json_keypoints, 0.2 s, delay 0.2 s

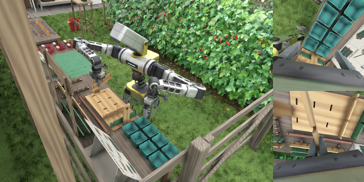R 323 -142 221, 0 0 -100, -18 98 0, 7. L 290 330 245, 0 0 -100, 100 10 0, 110. Base. Camera 1059 843 1105, -61 -50 -61, -66 75 4
{"right": {"points": [323.3, -141.3, 341.0, 325.3, -155.0, 221.1, 320.4, -128.0, 221.0]}, "left": {"points": [290.0, 330.6, 365.3, 354.9, 336.5, 245.4, 225.5, 323.9, 245.2]}, "base": [0.0, 0.0, 0.000]}

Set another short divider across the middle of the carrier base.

{"right": {"points": [319.6, -94.7, 260.5, 318.0, -104.5, 140.4, 320.2, -84.2, 140.5]}, "left": {"points": [290.2, 330.7, 365.2, 355.1, 336.4, 245.2, 225.7, 323.9, 245.1]}, "base": [-0.1, 0.0, 0.000]}
